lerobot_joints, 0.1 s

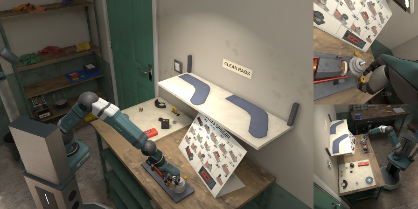R joints 88 34 95 14 -13, 90 -634 84, -13 -3 -99, 21 -98 0, 15, tips 15 26 124, 15 67 126, 6 45 64. Torso joints 577. Base. Camera -761 -972 1139, 76 36 -54, 42 -91 -2
{"j1.pos": 87.9, "j2.pos": 33.6, "j3.pos": 94.6, "j4.pos": 14.1, "j5.pos": -12.8, "grip.pos": 16, "thumb_x.pos": 14.8, "thumb_y.pos": 26.2, "thumb_z.pos": 124.5, "index_x.pos": 15.2, "index_y.pos": 67.4, "index_z.pos": 125.6, "middle_x.pos": 6.5, "middle_y.pos": 45.2, "middle_z.pos": 64.4, "t1.pos": 576.7, "forward.pos": 0.0, "left.pos": 0.0, "turn_left.pos": 0.0}

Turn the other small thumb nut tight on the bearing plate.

{"j1.pos": 87.9, "j2.pos": 33.6, "j3.pos": 94.6, "j4.pos": 14.1, "j5.pos": -12.8, "grip.pos": 16, "thumb_x.pos": 15.0, "thumb_y.pos": 25.4, "thumb_z.pos": 124.5, "index_x.pos": 15.2, "index_y.pos": 67.9, "index_z.pos": 125.6, "middle_x.pos": 6.5, "middle_y.pos": 43.0, "middle_z.pos": 70.6, "t1.pos": 576.8, "forward.pos": 0.0, "left.pos": 0.0, "turn_left.pos": 0.0}
